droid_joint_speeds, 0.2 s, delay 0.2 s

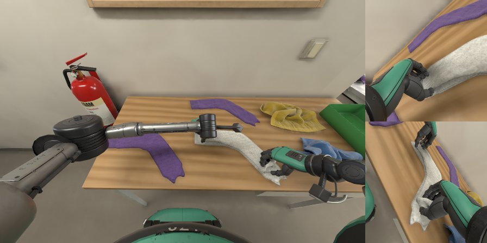R joints -36 30 35 135 63 -70 -31, 301 -335 841, 0 -1 -100, 86 51 -1, 24, tips 15 27 124, 21 66 125, 4 67 125, -12 67 122, -28 69 110. L joints 70 11 -89 97 28 -85 85, 454 -93 839, -1 0 -100, -100 4 1, 35, tips 15 -20 124, 20 -70 125, 4 -70 125, -12 -68 121, -28 -70 109. Torso joints 265. Base. Head 0 43. Camera 126 0 1316, 66 0 -75, 0 -100 0

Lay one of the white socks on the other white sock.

[-0.04, -0.03, 0.03, 0.01, 0.02, 0.00, -0.03, 0.65, 0.000, -0.008, 0.000, 0.000, 0.005, 0.000, 0.000, 0.004, -0.001, 0.000, 0.006, 0.000, 0.000, 0.010, 0.000, -0.01, 0.00, -0.01, -0.01, -0.01, 0.01, 0.00, 0.60, 0.001, -0.032, -0.001, -0.001, 0.020, 0.000, 0.000, 0.021, 0.000, 0.000, 0.019, 0.000, 0.000, 0.019, 0.000, 0.000, 0.000, 0.000, 0.00, 0.00, 0.00]
